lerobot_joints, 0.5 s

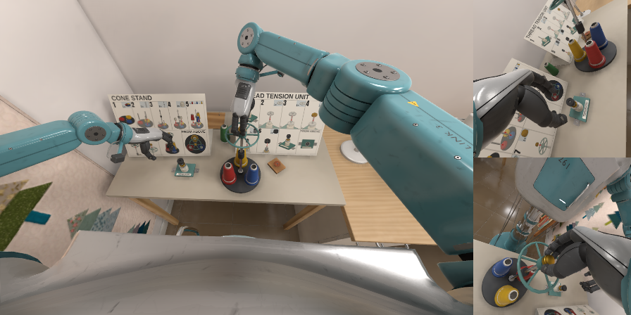R joints 88 -5 -88 36 120 -105 -114, 450 2 1165, 0 0 -100, -94 34 0, 20, tips 15 30 125, 25 64 126, 6 66 125. L joints 50 73 -69 110 75 -39 -5, 423 302 1051, 0 0 -100, -76 65 0, 52, tips 15 -13 125, 23 -80 126, 6 -81 125. Torso joints 488. Base. Head 3 56. Camera 93 4 1532, 55 3 -83, 5 -100 0
{"right_j1.pos": 87.9, "right_j2.pos": -5.5, "right_j3.pos": -88.4, "right_j4.pos": 36.3, "right_j5.pos": 119.5, "right_j6.pos": -105.1, "right_j7.pos": -114.3, "right_grip.pos": 21, "right_thumb_x.pos": 14.9, "right_thumb_y.pos": 29.7, "right_thumb_z.pos": 124.8, "right_index_x.pos": 24.7, "right_index_y.pos": 63.8, "right_index_z.pos": 126.0, "right_middle_x.pos": 6.3, "right_middle_y.pos": 66.4, "right_middle_z.pos": 125.3, "left_j1.pos": 50.3, "left_j2.pos": 73.0, "left_j3.pos": -69.3, "left_j4.pos": 110.1, "left_j5.pos": 75.3, "left_j6.pos": -39.2, "left_j7.pos": -4.7, "left_grip.pos": 55, "left_thumb_x.pos": 15.3, "left_thumb_y.pos": -13.0, "left_thumb_z.pos": 124.5, "left_index_x.pos": 23.5, "left_index_y.pos": -80.5, "left_index_z.pos": 125.6, "left_middle_x.pos": 6.5, "left_middle_y.pos": -80.5, "left_middle_z.pos": 125.4, "t1.pos": 487.9, "forward.pos": 0.0, "left.pos": 0.0, "turn_left.pos": 0.0, "pan.pos": 2.9, "tilt.pos": 56.5}

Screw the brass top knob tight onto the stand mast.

{"right_j1.pos": 88.8, "right_j2.pos": 19.5, "right_j3.pos": -91.4, "right_j4.pos": 77.3, "right_j5.pos": 118.4, "right_j6.pos": -64.8, "right_j7.pos": -57.4, "right_grip.pos": 3, "right_thumb_x.pos": 16.6, "right_thumb_y.pos": 42.1, "right_thumb_z.pos": 121.0, "right_index_x.pos": 22.8, "right_index_y.pos": 55.2, "right_index_z.pos": 123.0, "right_middle_x.pos": 6.4, "right_middle_y.pos": 58.7, "right_middle_z.pos": 123.1, "left_j1.pos": 50.3, "left_j2.pos": 72.9, "left_j3.pos": -69.4, "left_j4.pos": 110.0, "left_j5.pos": 75.3, "left_j6.pos": -39.2, "left_j7.pos": -4.7, "left_grip.pos": 55, "left_thumb_x.pos": 15.3, "left_thumb_y.pos": -12.6, "left_thumb_z.pos": 124.5, "left_index_x.pos": 23.4, "left_index_y.pos": -80.4, "left_index_z.pos": 125.7, "left_middle_x.pos": 6.5, "left_middle_y.pos": -80.6, "left_middle_z.pos": 125.3, "t1.pos": 488.6, "forward.pos": 0.1, "left.pos": 0.0, "turn_left.pos": 0.0, "pan.pos": 2.9, "tilt.pos": 56.5}
